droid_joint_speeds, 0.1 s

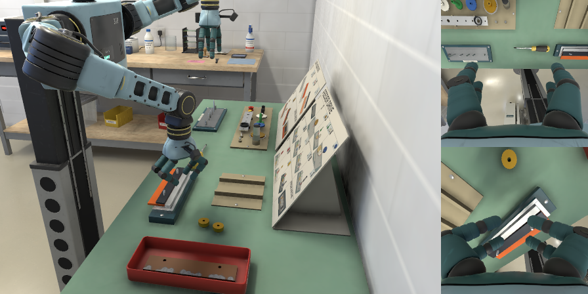R joints 97 58 -124 119 -101 63 18, 386 -227 86, -1 0 -100, -71 -70 0, 34, tips 19 -25 109, 19 25 109, -19 25 109, -19 -24 109. L joints 113 58 -90 121 -69 100 -26, 381 199 355, 0 0 -100, 0 -100 0, 112, tips 19 66 131, 19 -66 131, -19 -66 131, -19 66 131. Torso joints 837. Base. Camera 638 -1050 577, -16 90 -41, 98 18 0

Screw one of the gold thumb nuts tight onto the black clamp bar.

[-0.08, 0.09, 0.02, -0.66, 0.25, -0.16, -2.70, 0.70, 0.000, 0.000, 0.000, 0.000, 0.000, 0.000, 0.000, 0.000, 0.000, 0.000, 0.000, 0.000, -0.03, 0.01, -0.02, 0.03, -0.03, -0.03, 0.00, 0.00, 0.000, 0.000, 0.000, 0.000, 0.000, 0.000, 0.000, 0.000, 0.000, 0.000, 0.000, 0.000, 0.017, 0.000, 0.000, 0.00]
